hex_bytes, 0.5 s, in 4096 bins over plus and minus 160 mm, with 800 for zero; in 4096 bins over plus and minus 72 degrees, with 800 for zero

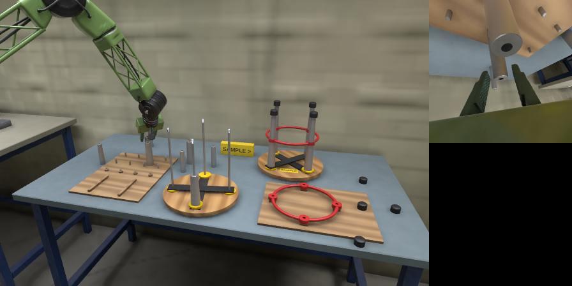R -321 487 1284, -28 81 52, -88 -1 -48, 45. Base. Camera 584, -1 37 93, 100 2 0

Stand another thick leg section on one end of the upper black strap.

88C7FF8C2800800800925800800800
